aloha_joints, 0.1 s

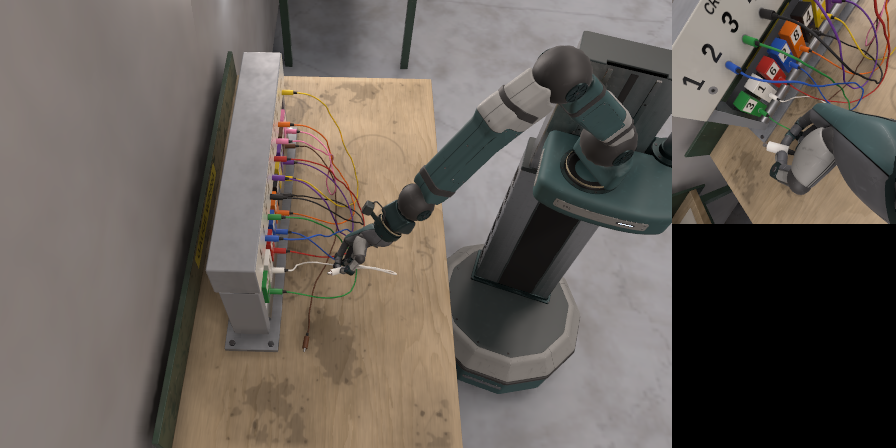R joints 48 34 109 -5 117, 504 -463 231, 89 -20 -41, -45 -57 -69, 2, tips 17 34 106, 18 57 108, 7 45 62. Torso joints 703. Base. Camera 1050 -263 1340, -51 -19 -84, -36 93 0
[0.843, 0.591, 1.903, -0.082, 2.049, 0.02, 0.017, 0.034, 0.106, 0.018, 0.057, 0.108, 0.007, 0.045, 0.062, 0.703, 0.000, 0.000, 0.000]

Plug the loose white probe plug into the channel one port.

[0.864, 0.640, 1.733, 0.070, 2.194, 0.00, 0.019, 0.045, 0.101, 0.021, 0.045, 0.101, 0.007, 0.045, 0.063, 0.703, 0.000, 0.000, 0.000]
